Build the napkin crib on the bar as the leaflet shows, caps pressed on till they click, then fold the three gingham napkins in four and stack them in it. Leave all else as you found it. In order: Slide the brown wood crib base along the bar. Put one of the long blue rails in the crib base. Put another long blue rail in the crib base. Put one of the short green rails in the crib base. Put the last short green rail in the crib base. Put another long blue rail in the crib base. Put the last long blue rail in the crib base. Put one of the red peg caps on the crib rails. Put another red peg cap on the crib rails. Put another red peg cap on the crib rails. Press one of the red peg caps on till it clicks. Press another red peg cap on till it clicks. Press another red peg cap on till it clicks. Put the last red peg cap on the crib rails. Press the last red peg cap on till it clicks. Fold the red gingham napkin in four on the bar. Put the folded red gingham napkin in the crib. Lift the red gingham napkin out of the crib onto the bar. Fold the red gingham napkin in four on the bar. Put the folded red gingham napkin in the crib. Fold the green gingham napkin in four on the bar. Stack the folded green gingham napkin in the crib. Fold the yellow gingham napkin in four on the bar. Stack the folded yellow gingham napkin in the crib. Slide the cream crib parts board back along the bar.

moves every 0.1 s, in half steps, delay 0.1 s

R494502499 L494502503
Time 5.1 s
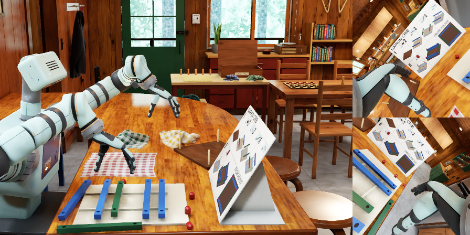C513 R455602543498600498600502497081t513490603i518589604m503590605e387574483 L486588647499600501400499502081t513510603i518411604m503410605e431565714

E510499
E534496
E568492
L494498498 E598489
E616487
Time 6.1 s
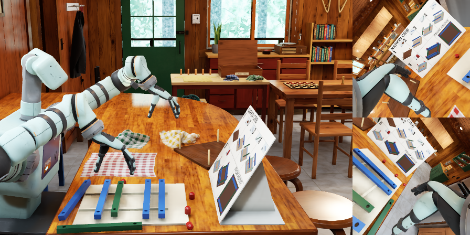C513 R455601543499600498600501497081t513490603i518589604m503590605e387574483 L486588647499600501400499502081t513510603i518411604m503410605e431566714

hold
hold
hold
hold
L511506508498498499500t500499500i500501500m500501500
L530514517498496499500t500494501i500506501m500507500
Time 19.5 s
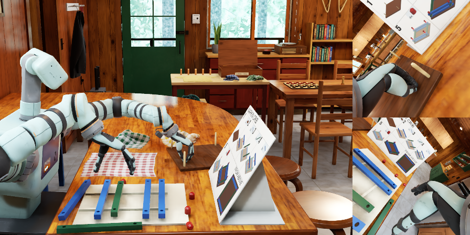C513 R455601543499600498600501497081t513490603i518589604m503590605e387574483 L506640673500600499400500503000t511462603i518457605m503455605e425598730

L484510501500504500500t502493497i500505498m500502499
L476510500499504502500t503486494i499510496m501505498
L468510500500506503500t504485493i498511494m501505497
L468508500502508501500t504487494i498510495
L470508501500506500500m500505498
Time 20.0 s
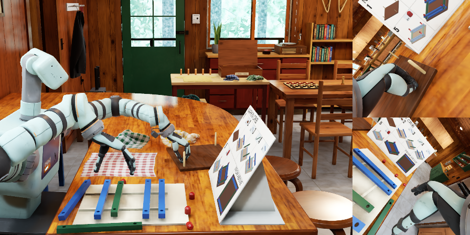C513 R455601543499600498600501497081t513490603i518589604m503590605e387574483 L501640672501600500400501507000t510458602i517458604m504454604e423597732

L470508501499506502500
L470508501500506503500t503497499i500503499m500503500
L470510501500506503500t502504501i501498501m500500501
L470510501499508502500
L473510500499506502500
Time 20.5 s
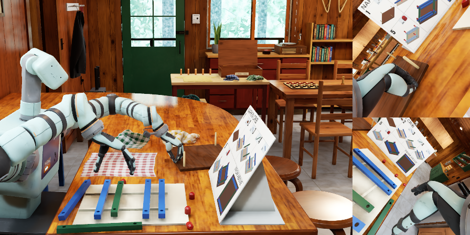C513 R455601543499600498600501497081t513490603i518589604m503590605e387574483 L495640672500600500401500513000t511460602i518456605m503455604e419596734

L477506501500504500500
L483502500500504500500t501501500
L487502501
hold
hold
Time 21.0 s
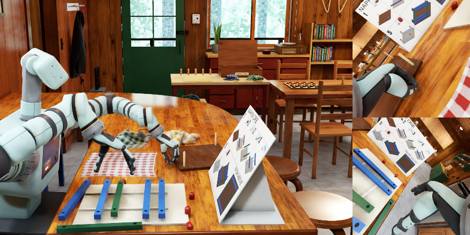C513 R455601544499600498600501497081t513490603i518589604m503590605e387574483 L491642672500600500401500516000t511461602i519456605m503454605e416595736

hold
L498496503500506500500
L503492507500514500500
L505486511498520499500
L505482513498524499500
L504480515500526500500
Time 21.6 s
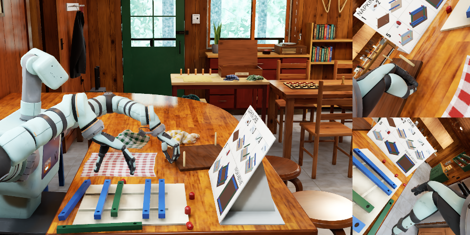C513 R455601544499600498600501497081t513490603i518589604m503590605e387574483 L492640673500600500403500526000t511461602i519456605m503454605e414595737

L505480513501526498500
L510486510500526497500
L515494506498528499500
L517498504500528500500
L518500503500526500500
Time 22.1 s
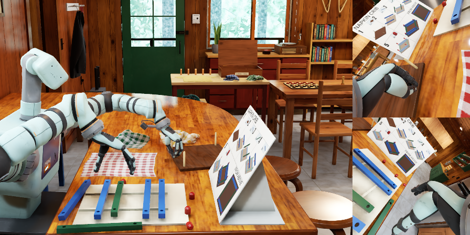C513 R455601544499600498600501497081t513490603i518589604m503590605e387574483 L495636676500600500413500550000t511461602i519456605m503454605e413594738

L520500502500526500500
L520500502498528499500
L519500501498528499500
L519500501501526498500
L519500501501526498500t502500501
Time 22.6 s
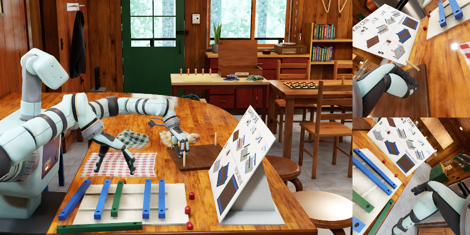C513 R455601544499600498600501497081t513490603i518589604m503590605e387574483 L502636676499600499429500571000t511461602i519456605m503454605e419599734

L518500503498526499500
L518500503498526499500i499501500
L517500500501528498500m500501499
L515498493501528498500
L512498487500530497500
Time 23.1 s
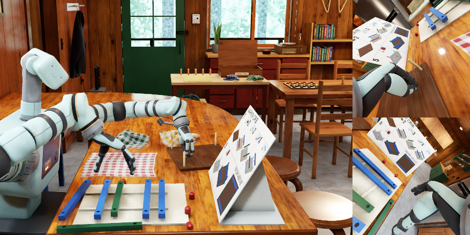C513 R455601544499600498600501497081t513490603i518589604m503590605e387574483 L508636677500600500450500587000t511461603i518456605m503454605e427602729

L504502466500530497500
L497504446501530498500
L490502439501528498500
L486500441501522496500
L483500451501514496500t501500500i500501500
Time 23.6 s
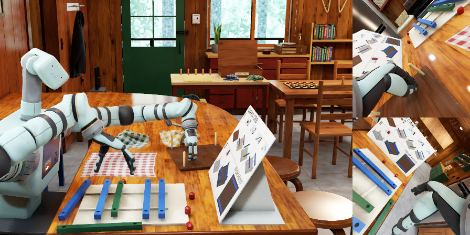C513 R455601544499600498600501497081t513490603i518589604m503590605e387574483 L512637669499600500473500596000t511461603i518456605m503454605e435605720

L481498462
L480496473
hold
hold
hold
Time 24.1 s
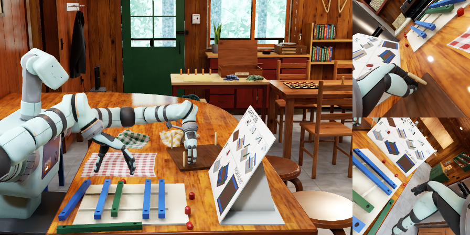C513 R455601544499600498600501497081t513490603i518589604m503590605e387574483 L511637663500600500476500597000t511461603i518456606m503454605e437605717

L479496488500508497500
L471496489
L465496490498508499500
L460496491
L457498491500508497500
L459498495
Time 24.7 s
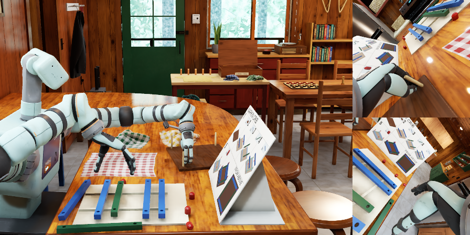C513 R455601544498600498600501497081t513490603i518589604m503590605e387574483 L507637663499600500478500598000t511461603i518456606m503454605e435606720

L459498495500506500500i500501499
L461498496500506500500t502497499i500503498m500501500
L464498496498506499500t503491497i499507497m500503499
L464498496498506499500t503494499i499505498m500502499
L468498497
